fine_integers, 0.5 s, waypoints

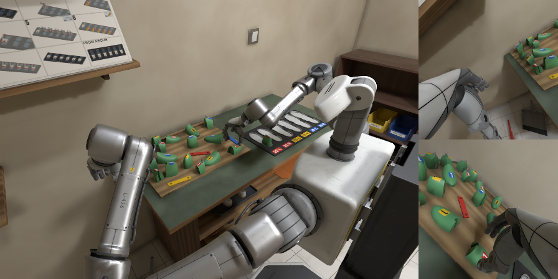R 561 -177 83, 0 0 -100, 100 7 0, 56, tips 13 14 134, 25 87 135, 7 87 135, -11 44 71. L 520 430 250, 0 0 -100, -100 0 0, 104, tips 9 10 133, 25 -112 135, 7 -113 135, -11 -113 131. Base. Camera -76 597 761, 60 -58 -56, -70 -71 -3
56132,-17692,8304,21445,22909,-12,5636,1263,1446,13433,2540,8694,13527,668,8711,13525,-1085,4363,7115,52030,42963,24964,22199,-22198,-6,10370,877,990,13309,2490,-11246,13484,651,-11256,13531,-1138,-11328,13127,0,0,0

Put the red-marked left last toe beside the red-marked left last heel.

56217,-17699,3221,21468,22910,-12,5661,1239,1429,13429,2540,8684,13527,666,8701,13522,-1093,4386,7166,52050,42954,24955,22194,-22193,-7,10370,877,990,13309,2490,-11246,13484,651,-11256,13531,-1138,-11328,13128,-3,3,4
